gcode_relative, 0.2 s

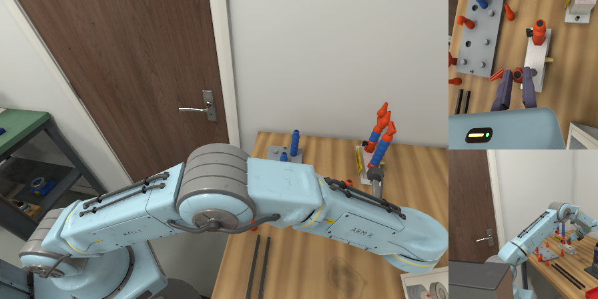R 646 -295 109, 41 62 -67, 84 -55 0, 18. Camera 263 -406 633, 35 64 -69, 81 -57 -12

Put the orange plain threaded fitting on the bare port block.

G91 G1 X-4.2 Y-3.1 Z-12.0 A0.0 B-0.1 C1.1 S0.1
